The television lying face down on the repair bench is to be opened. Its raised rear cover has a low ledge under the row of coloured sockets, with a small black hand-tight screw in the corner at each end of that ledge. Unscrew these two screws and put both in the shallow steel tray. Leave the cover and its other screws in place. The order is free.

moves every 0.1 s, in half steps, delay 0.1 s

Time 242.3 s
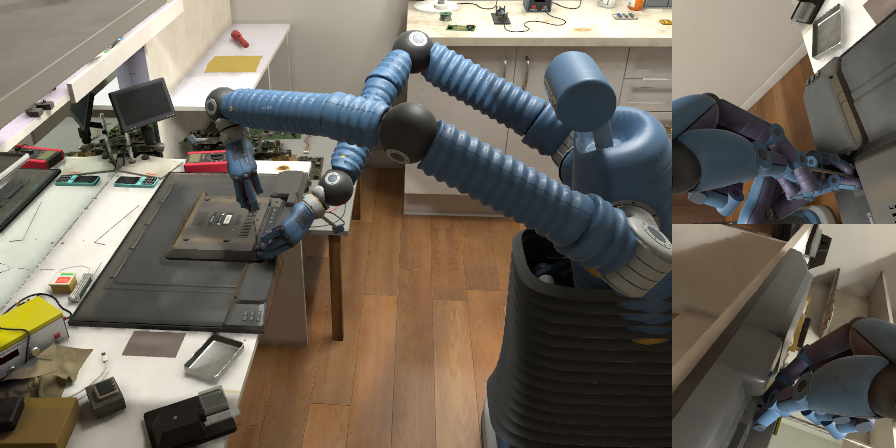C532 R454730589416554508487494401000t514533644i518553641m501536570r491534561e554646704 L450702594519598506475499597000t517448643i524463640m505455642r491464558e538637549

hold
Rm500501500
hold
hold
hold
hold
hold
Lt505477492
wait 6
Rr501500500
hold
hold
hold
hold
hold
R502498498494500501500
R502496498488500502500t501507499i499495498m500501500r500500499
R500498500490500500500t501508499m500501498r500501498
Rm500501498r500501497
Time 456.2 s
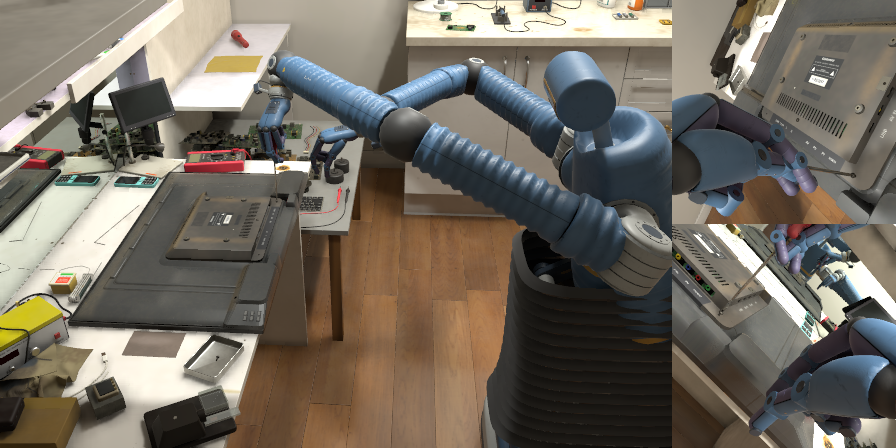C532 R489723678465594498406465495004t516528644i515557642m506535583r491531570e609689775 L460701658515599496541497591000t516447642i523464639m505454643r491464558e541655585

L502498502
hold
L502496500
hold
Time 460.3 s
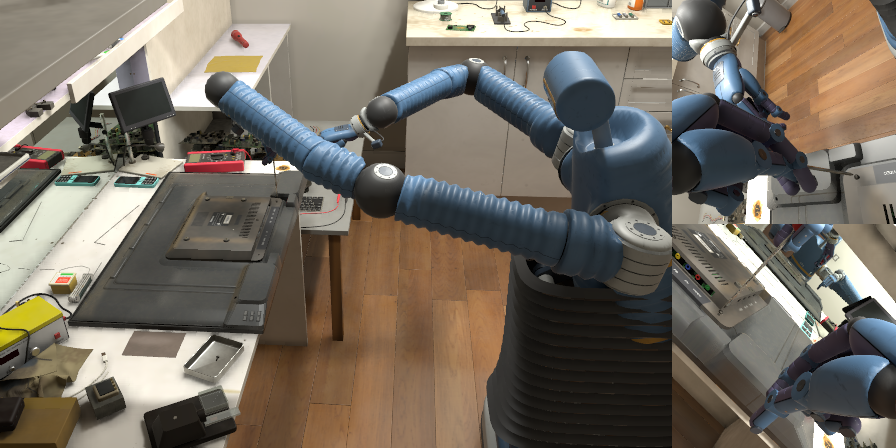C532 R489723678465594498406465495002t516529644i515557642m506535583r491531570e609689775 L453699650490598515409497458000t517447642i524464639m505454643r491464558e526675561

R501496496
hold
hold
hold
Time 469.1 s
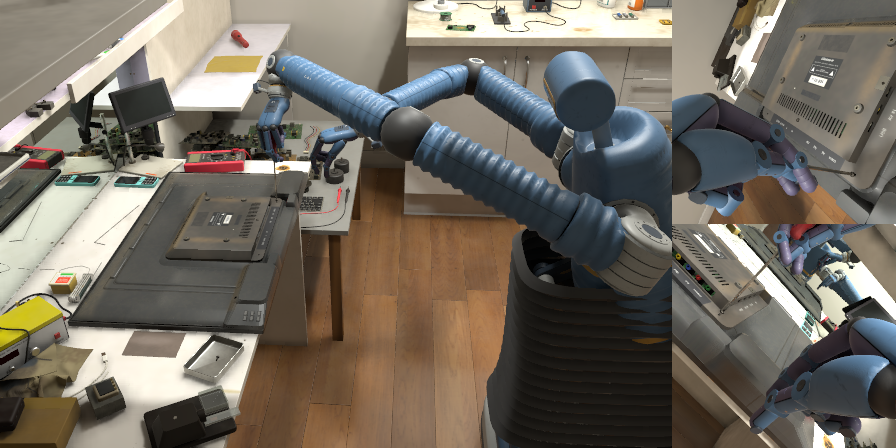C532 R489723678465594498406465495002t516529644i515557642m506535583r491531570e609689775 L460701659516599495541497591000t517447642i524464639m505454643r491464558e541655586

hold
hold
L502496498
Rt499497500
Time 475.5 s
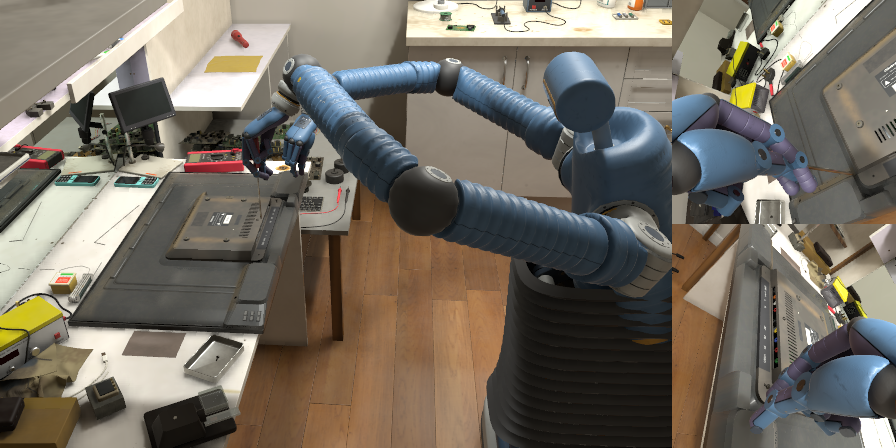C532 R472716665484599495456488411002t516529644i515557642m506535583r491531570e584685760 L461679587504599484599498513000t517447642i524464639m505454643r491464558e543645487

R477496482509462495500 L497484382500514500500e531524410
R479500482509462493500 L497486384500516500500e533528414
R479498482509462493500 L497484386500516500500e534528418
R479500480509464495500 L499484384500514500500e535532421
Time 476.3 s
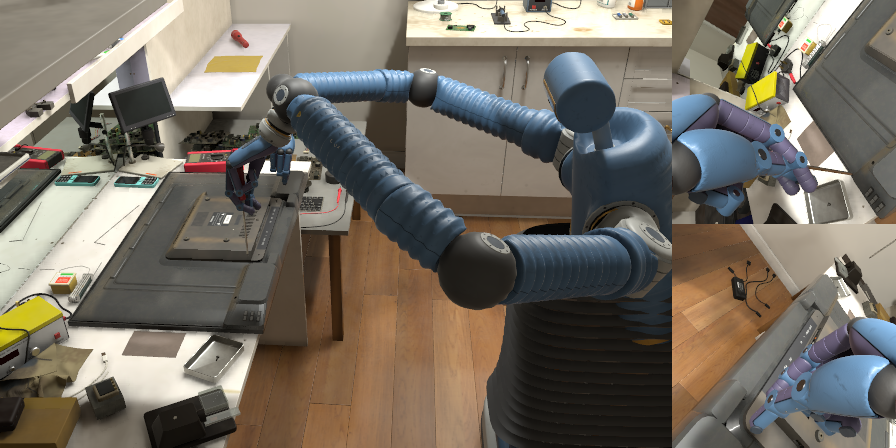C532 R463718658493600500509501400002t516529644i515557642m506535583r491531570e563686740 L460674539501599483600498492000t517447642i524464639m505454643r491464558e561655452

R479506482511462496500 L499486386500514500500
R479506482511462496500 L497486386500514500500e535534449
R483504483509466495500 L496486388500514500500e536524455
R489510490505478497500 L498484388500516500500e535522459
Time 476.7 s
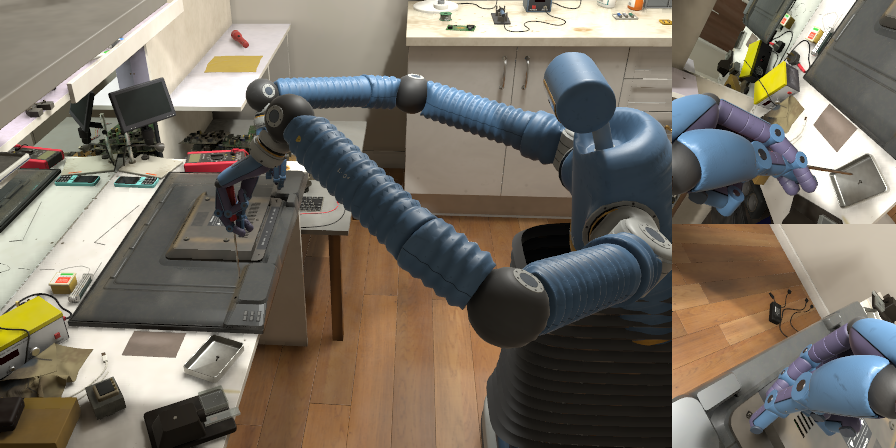C532 R458720655495600506536507407002t516529644i515557642m506535583r491531570e553686727 L458672515499599484598498481000t517447642i524464639m505454643r491464558e570661440

R498514500502492498500 L498484388500516500500
R501512504 L496484390500514500500
R502504502 L496484390498514500500e527522472
R502500500 L496486388498514502500t501478492e524516476
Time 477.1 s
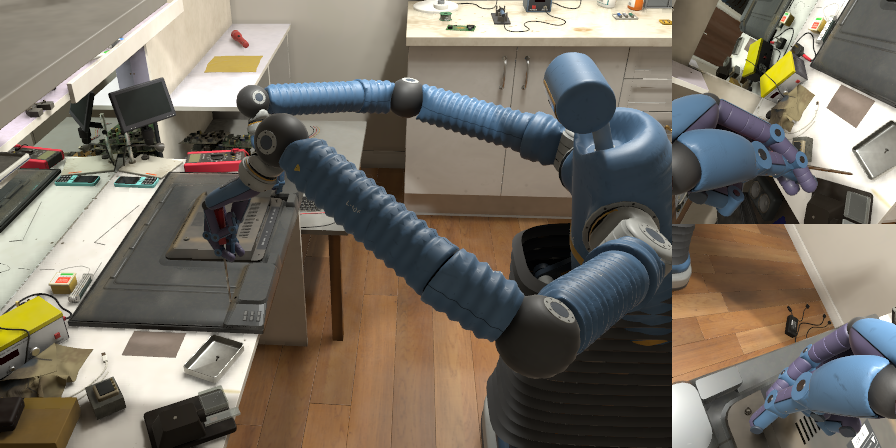C532 R457722654496600507542508410002t516529644i515557642m506535583r491531570e552687725 L457669491498599484596498470000t517447642i524464639m505454643r491464558e578666432

L496486388500514502500e520518479
L496488388500514500500e517520483
L496488390500516500500e510518488
L496486390498516500500e510514491
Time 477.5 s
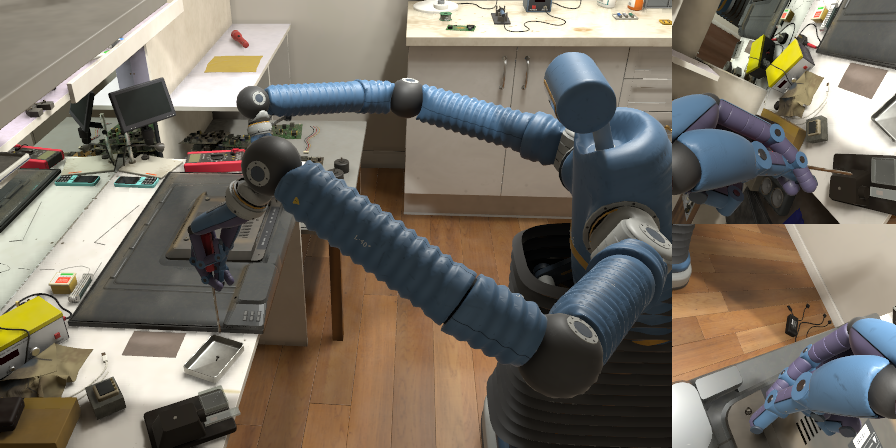C532 R457723654496600507542508409002t516529644i515557642m506535583r491531570e552687726 L456668467496599484592498460000t516447642i524464639m505454643r491464558e583669427

R502496500 L496486388498514500500e503508496
L496484388498514502500e498504500
L497488396500514502500e491504503
L499490435e493500505
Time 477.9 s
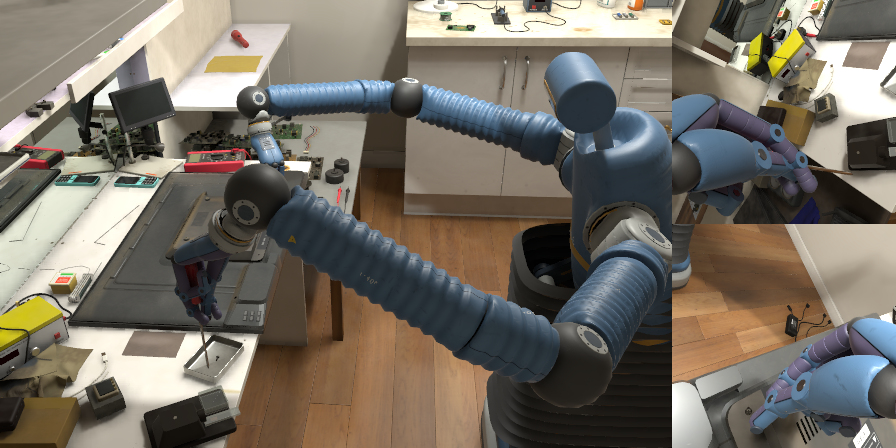C532 R457723654496600507542508409002t516529644i515557642m506535583r491531570e552687726 L455666444493599484587498451000t516447642i524464639m505454643r491464558e584670426

L502494478e491500505
L502492502498500500500
hold
L504496503
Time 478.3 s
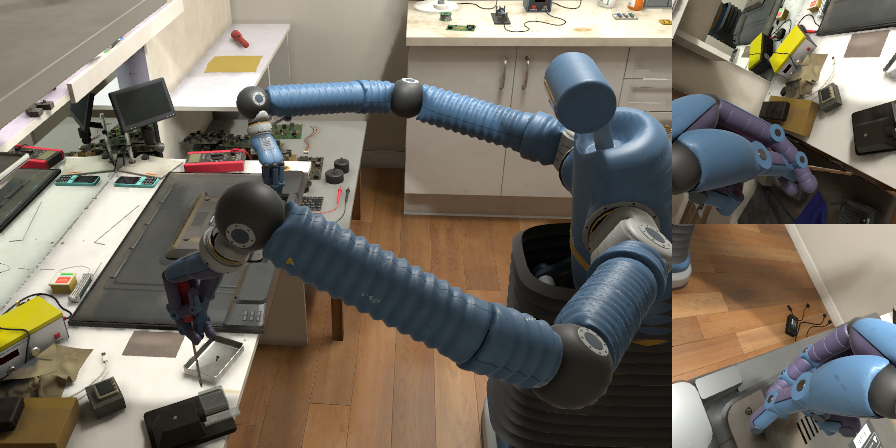C532 R457722654496600507542508409002t516529644i515557642m506535583r491531570e552687726 L455665438493599485586498448000t516447642i524464639m505454643r491464558e584670426

hold
hold
R503496505t499497500
L504494503
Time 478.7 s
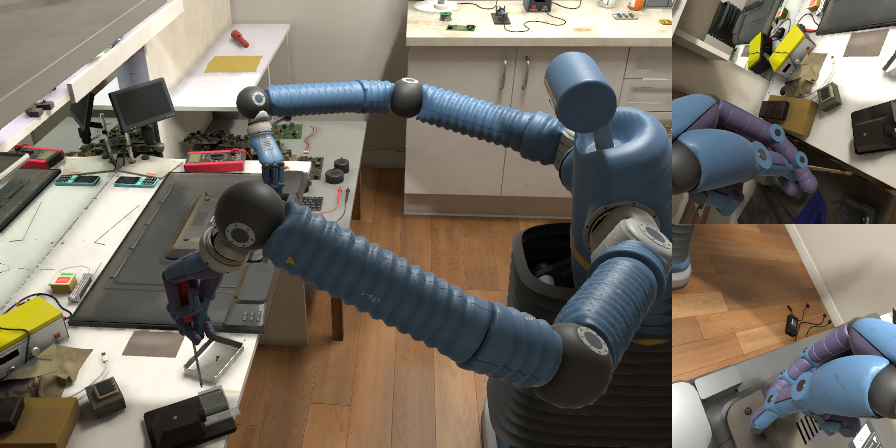C532 R457723654496600507542508409002t516529644i515557642m506535583r491531570e552687726 L455666438493599485586498449000t516447642i524464639m505454643r491464558e584670426

hold
hold
hold
R502506502500516500500
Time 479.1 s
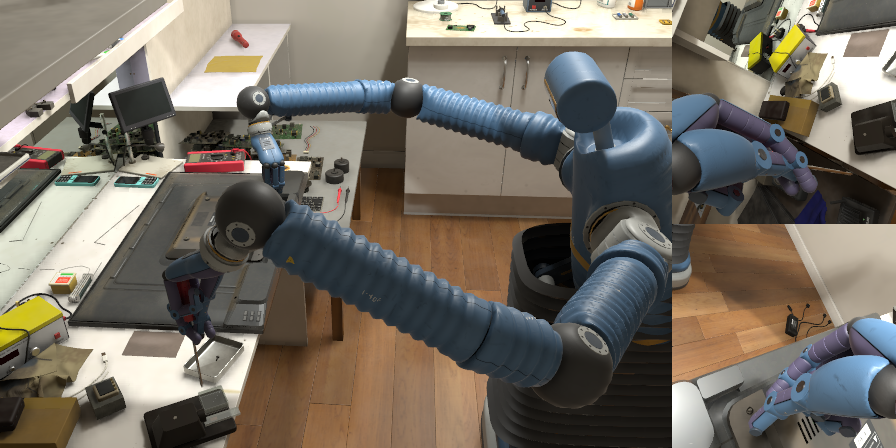C532 R457723654496600507542508409004t516528644i515557642m506535583r491531570e552687726 L455665438493599485586498449000t516447642i524464639m505454643r491464558e584670426

R501516504500528500500e508508513 L502494502
R501522506500522500500
R501516504
R502512500
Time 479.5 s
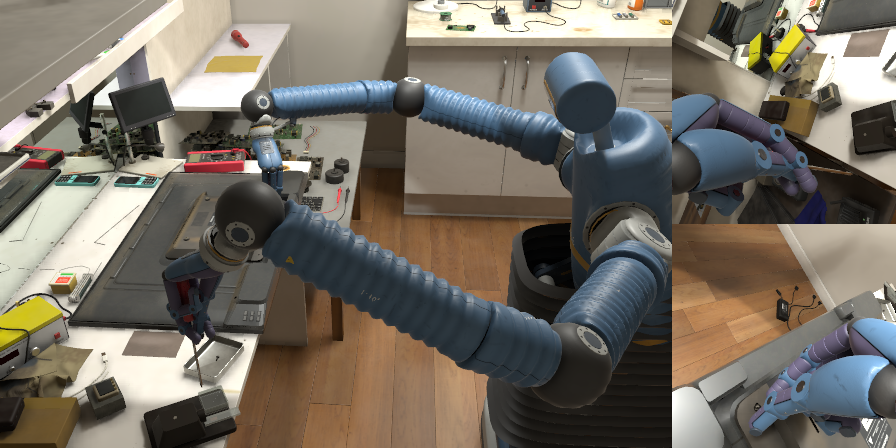C532 R457727654498600508529508405004t516528644i515557642m506535583r491531570e554688729 L455665438493599484586498449000t516447642i524464639m505454643r491464558e584670426

R502508500t499498499
R502506502
R502502502
R502502502
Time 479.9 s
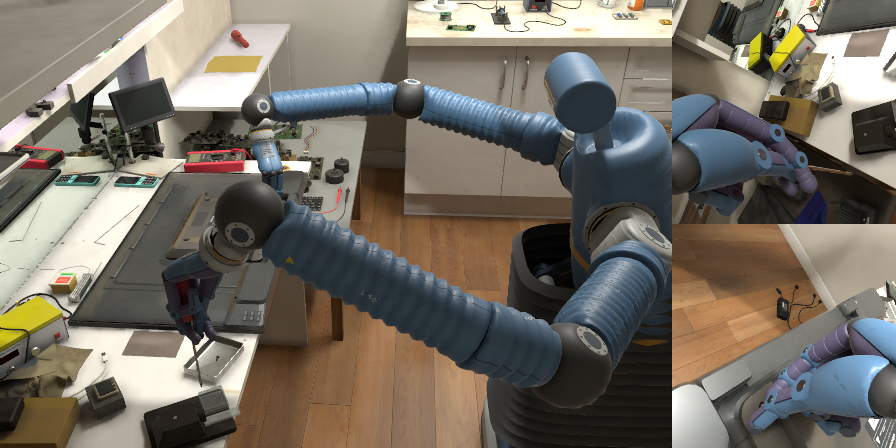C532 R457729655497600508529508405002t516529644i515557642m506535583r491531570e554689729 L455665438493599485586498449000t516447642i524464639m505454643r491464558e584670426

hold
R502500500
hold
hold
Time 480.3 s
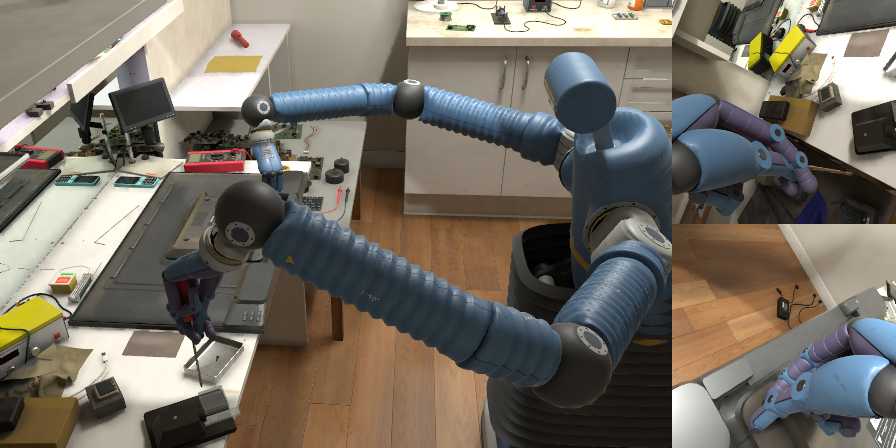C532 R457729654497600508529508405002t516529644i516557642m506535583r491531570e554690729 L455665438493599485586498449000t516447642i524464639m505454643r491464558e584670426

Ri499500500
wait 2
R504498503
Ri500500501
R504498503
R504498503
R503498505i500501500
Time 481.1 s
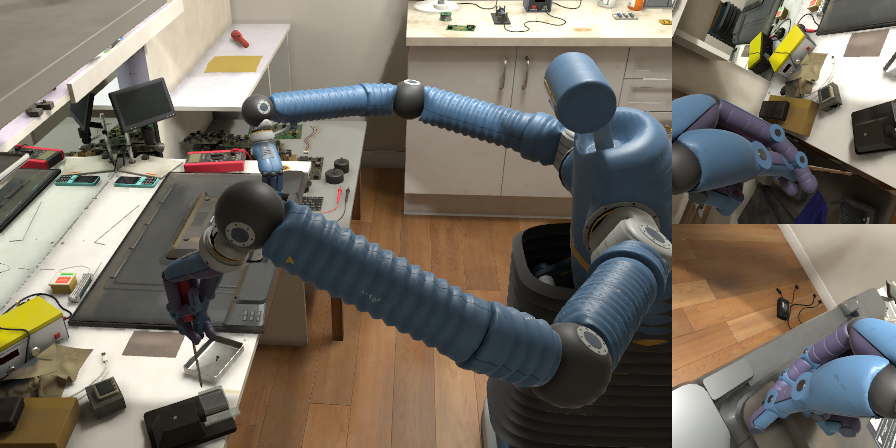C532 R457729654497600508529508405002t516529644i515556642m506535583r491531570e554690729 L455665438493599485586498449000t516447642i524464639m505454643r491464558e584670426

hold
R501500506
R501498506
R501498506
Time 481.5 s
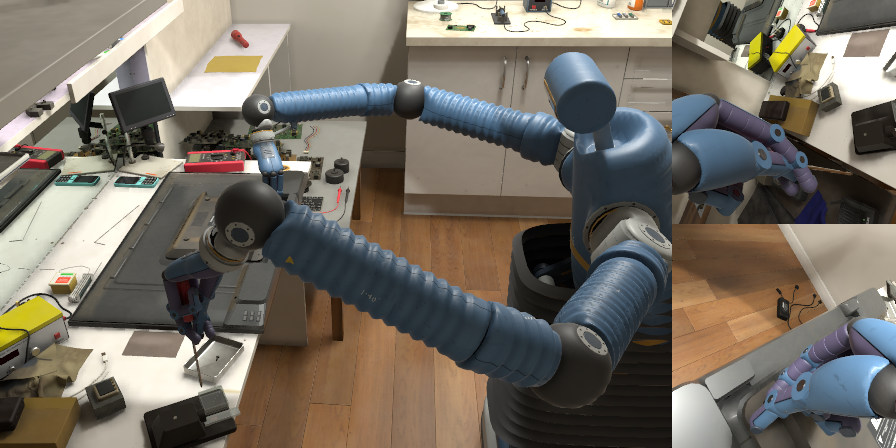C532 R457729655497600508529508405002t516529644i515557642m506535583r491531570e555690730 L455665438493599485586498449000t516447642i524464639m505454643r491464558e584670426

R501500506
hold
hold
hold
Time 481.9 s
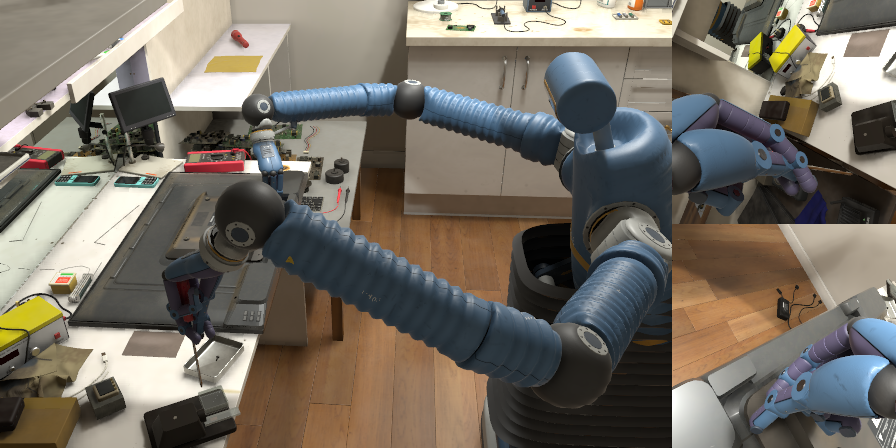C532 R457729656498600507529508405002t516529644i515558642m506535583r491531570e555690730 L455665438493599485586498449000t516447642i524464639m505454643r491464558e584670426

Ri499500500
hold
Ri499499500
hold
Ri500499501
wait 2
Ri500499500
hold
Rt499503499i500498500
Rt499505499
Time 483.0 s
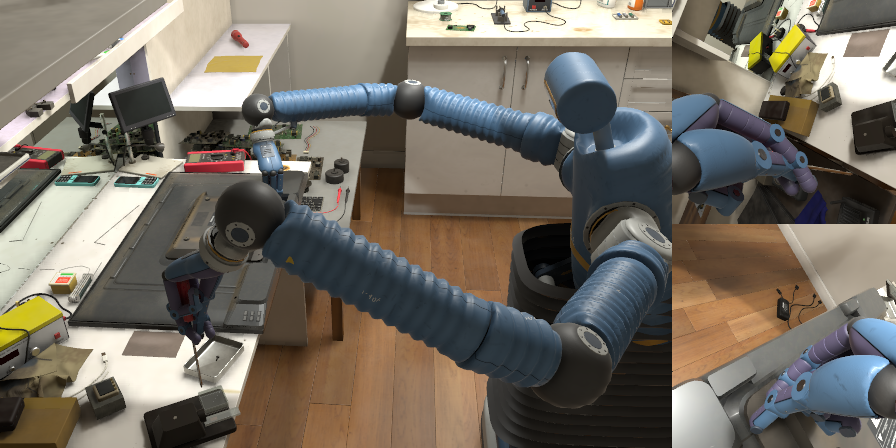C532 R457729656498600507529508405002t516530644i515557643m506535583r491531570e555690730 L455665438493599485586498449000t516447642i524464639m505454643r491464558e584670426

Rt499505499
Rt499505499
Rt499502499i501495498m500499499r500500499
Rt499501500m500500498r500501497
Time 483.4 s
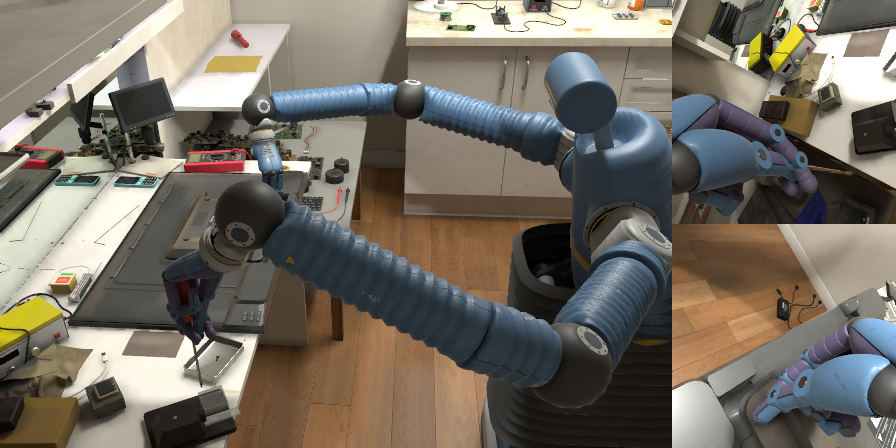C532 R457729656498600507529508405000t516537643i515557643m506536583r491531570e555690730 L455665438493599485586498449000t516447642i524464639m505454643r491464558e584670426

R501500504r500501497
Rm500500498r500501497
Rm500500498r500501498
Rt499501500i500496499r500500498
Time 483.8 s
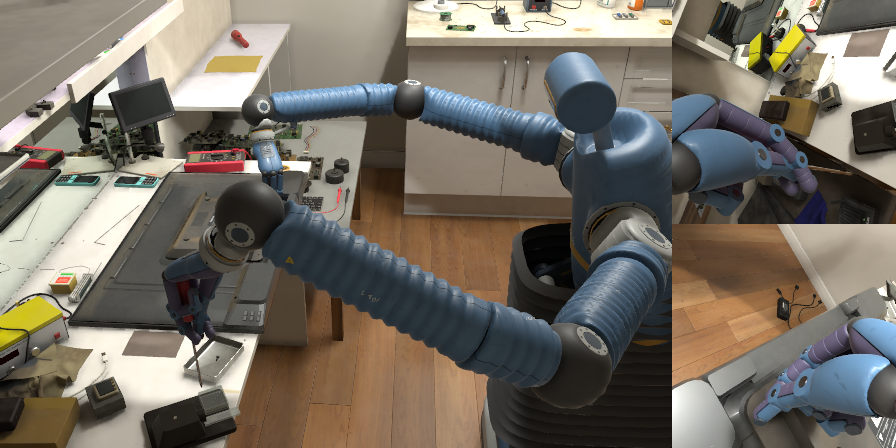C532 R457729656498600507529508405000t516536643i515555642m506536582r491533566e555690730 L455665438493599485586498449000t516447642i524464639m505454643r491464558e584670426

Rm500500498r500500499
Rt499501500
Rm500500498
Rm500500497
hold
Rm500500497
Rm500500497
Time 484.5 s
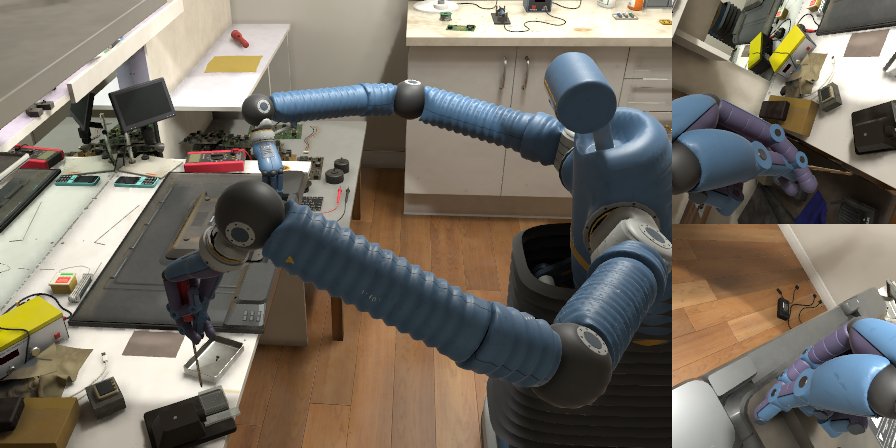C532 R457729656498600507529508405000t516537644i515555642m506537580r491533565e555690730 L455665438493599485586498449000t516447642i524464639m505454643r491464558e584670426

hold
Rm500500496
hold
R502498502
R502496502m500500496
R502492502
R502490502
R502490502t499501500i500498500m500499496
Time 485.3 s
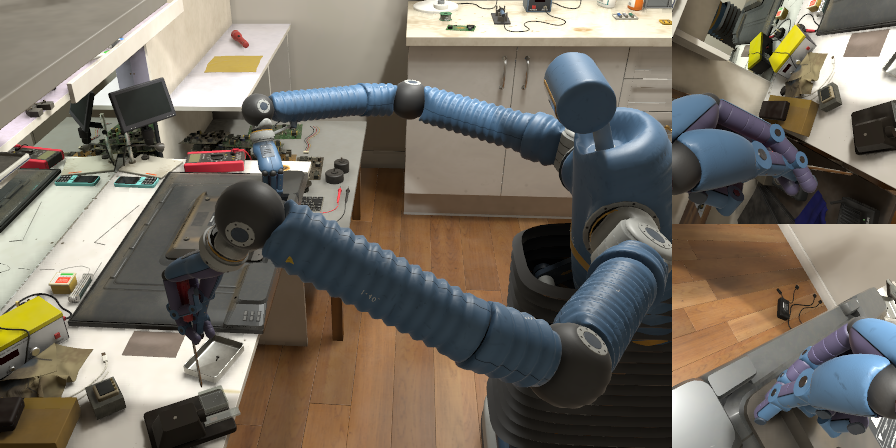C532 R457729656498600508529508405000t516537644i516552641m506537579r491533565e555690730 L455665438493599485586498449000t516447642i524464639m505454643r491464558e584670426

R502490502i500498500
R502490500t499500500i500501501m500498502r500499505
R502494500t499501500i500498501
Ri500496500r500499504
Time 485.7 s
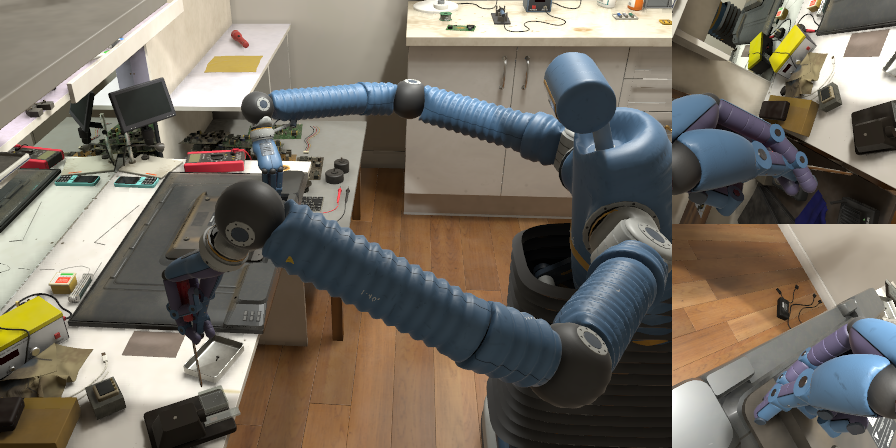C532 R457728656497600508529508405000t516537644i516552642m506535579r491532568e555689729 L455665438493599485586498449000t516447642i524464639m505454643r491464558e584670426

Ri499495500
Ri500494499
R504494501t499494500i500503499
R504490501t498491500i500507499
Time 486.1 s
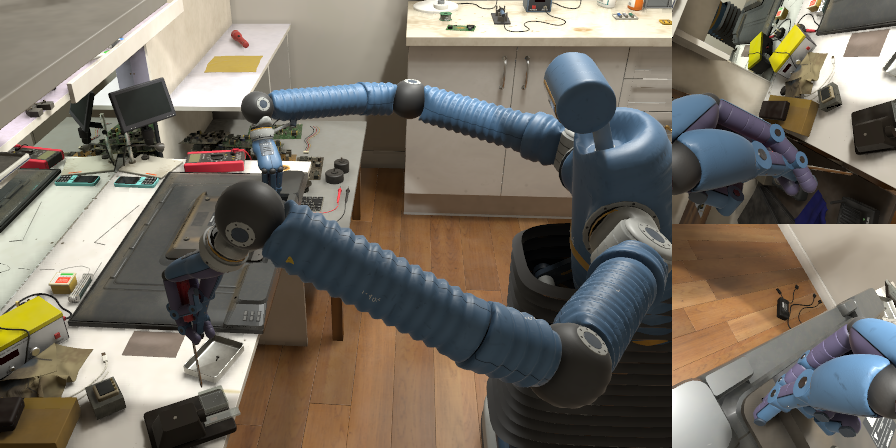C532 R457728656497600508529508405000t516536644i515549643m506535580r491531570e555689730 L455665438493599485586498449000t516447642i524464639m505454643r491464558e584670426

R502484500t499490501i500509500e494492489
R500480498
R501478496t499495500
R503480496
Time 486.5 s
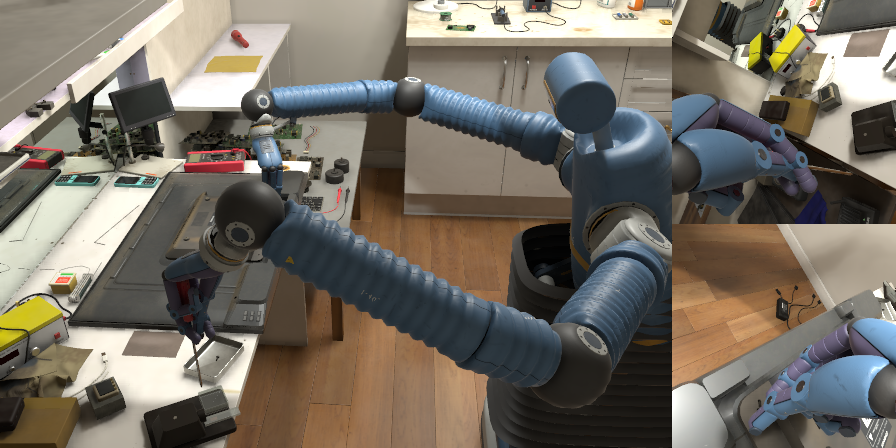C532 R456725655497600508529508405004t516527645i515558642m506534581r491531570e554687729 L455665438493599485586498449000t516447642i524464639m505454643r491464558e584670426

R502484498
hold
hold
Rm500501500
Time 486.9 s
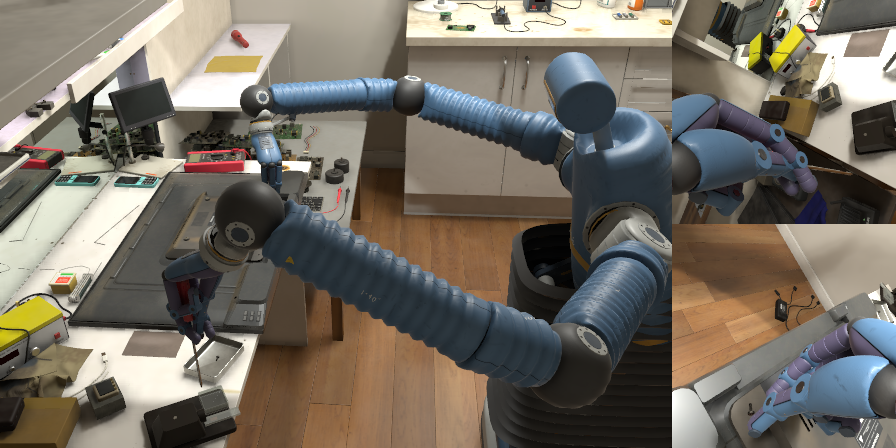C532 R456723655497600508529508405005t516526644i515558642m506534581r491531570e554686728 L455665438493599485586498449000t516447642i524464639m505454643r491464558e584670426

hold
Rm500501501
Rt499498499
hold
R502496500500486500500
R502498500500472500500
R500498498500464500500
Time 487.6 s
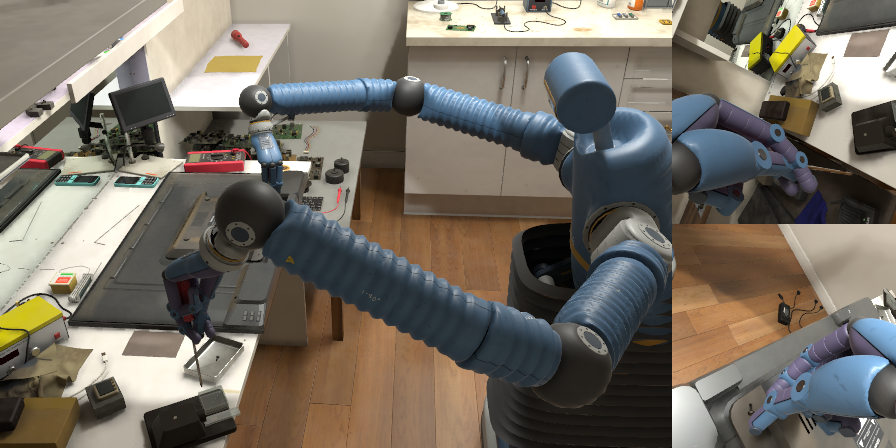C532 R456723654497600507538508408003t516528644i515558642m506534581r491531570e553687726 L455665438493599485586498449000t516447642i524464639m505454643r491464558e584670426

R500498500500464500500e478500462
R502498500500464500500 L504494503
R502496502500464500500
R502500500500464500500
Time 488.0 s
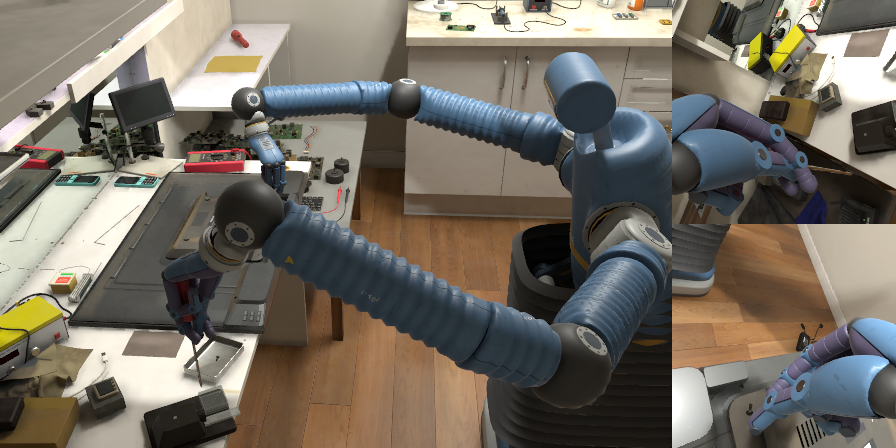C532 R456723654495600506561508421003t516528644i515558642m506534581r491531570e549687721 L455665438493599485586498449000t516447642i524464639m505454643r491464558e584670426

R500500498500466500500
R502502500502478500500
R504506499
hold
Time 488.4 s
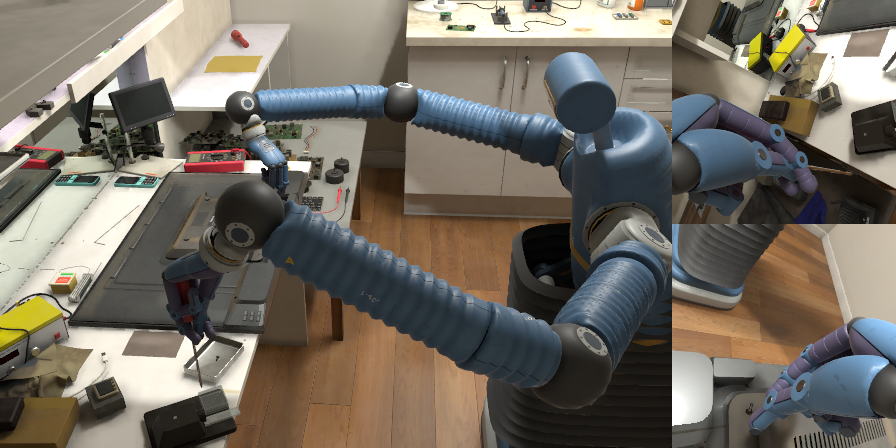C532 R456724654494600506573508432003t516528644i515558642m506534581r491531570e548687717 L455665438493599485586498449000t516447642i524464639m505454643r491464558e584670426

hold
hold
R502504502t499500499i500498500
R502510502t499502499i500497499e495506491
R501514504t499503499i500495498m500500498r500501497e493506491
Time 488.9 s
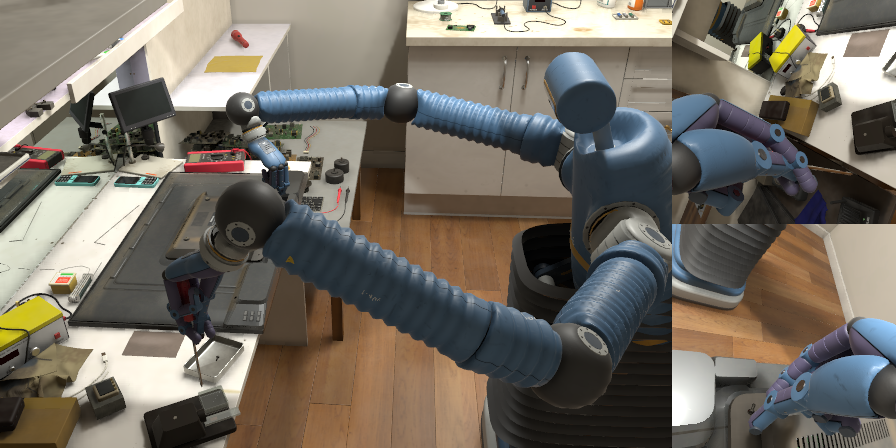C532 R456726654494600506573508432001t517530644i515557643m506534581r491531570e548688717 L455665438493599485586498449000t516447642i524464639m505454643r491464558e584670426

R501510504t499497499i500498500m500500501r500501500
R502508502m500500501r500500501
R502506500
R502504500t498496499
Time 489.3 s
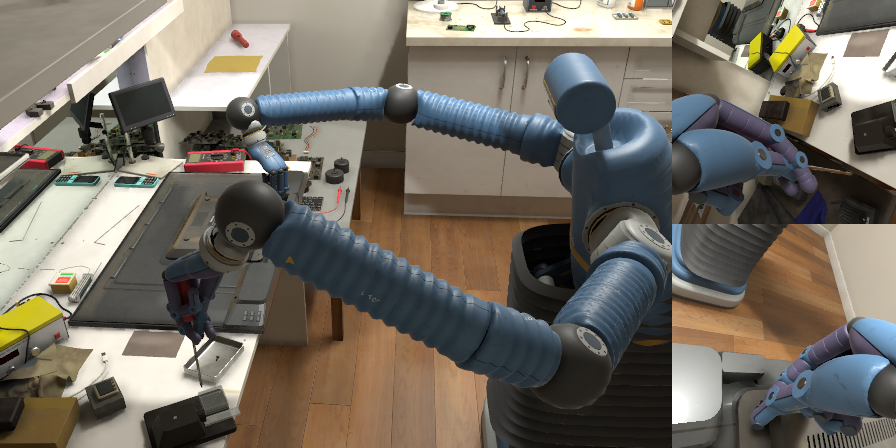C532 R456728654494600506573508432000t517532644i516555642m506534581r491532570e548689718 L455665438493599485586498449000t516447642i524464639m505454643r491464558e584670426

R502502502
hold
R502498502
R501498504
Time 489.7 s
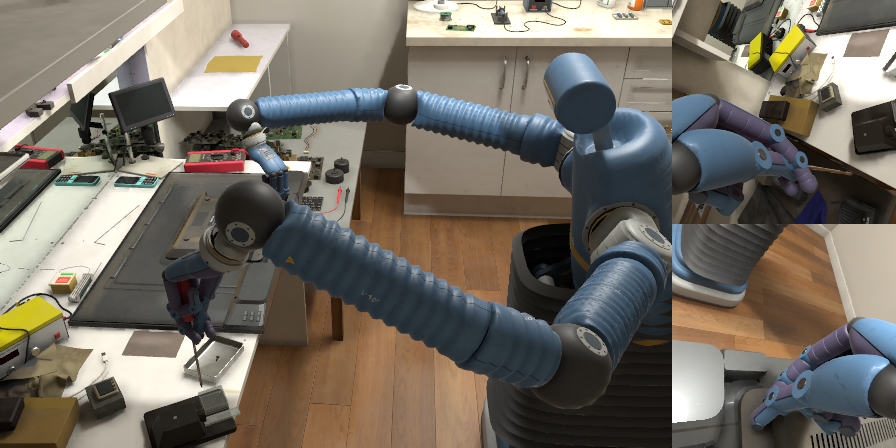C532 R456729654494600506573508432000t517532644i516555642m506534581r491532570e548689718 L455665438493599485586498449000t516447642i524464639m505454643r491464558e584670426

R499498504
R499500504i499499500
Rt498496500
hold
